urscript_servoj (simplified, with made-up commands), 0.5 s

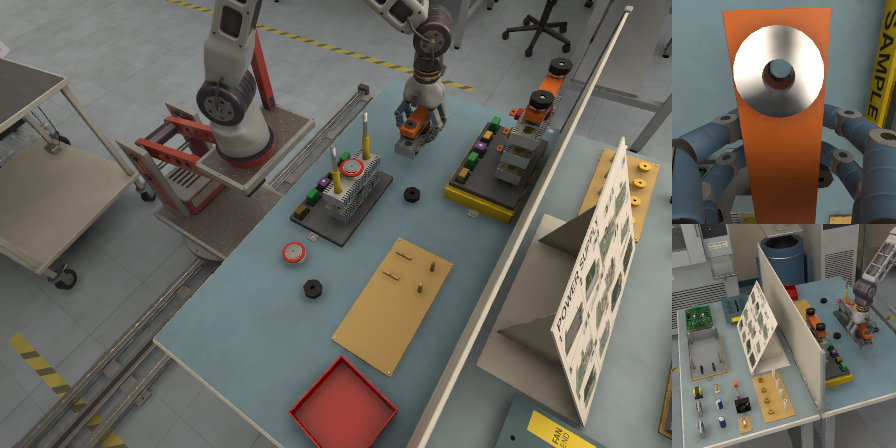R joints -23 21 108 0 51 24, 772 200 103, 0 0 -100, 100 -1 0, 49, tips 19 -32 146, 18 33 146, -18 33 146, -18 -32 146. Torso joints 320. Camera 1057 -511 766, -37 44 -82, 83 56 -8
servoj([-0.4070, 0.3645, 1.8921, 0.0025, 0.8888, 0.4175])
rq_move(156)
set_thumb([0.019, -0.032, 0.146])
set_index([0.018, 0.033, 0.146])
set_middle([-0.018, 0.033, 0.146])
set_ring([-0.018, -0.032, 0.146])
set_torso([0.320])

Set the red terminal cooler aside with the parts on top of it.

servoj([-0.4046, 0.4539, 1.9569, 0.0041, 0.7315, 0.4131])
rq_move(187)
set_thumb([0.018, -0.002, 0.135])
set_index([0.018, -0.014, 0.125])
set_middle([-0.018, -0.012, 0.126])
set_ring([-0.018, 0.011, 0.127])
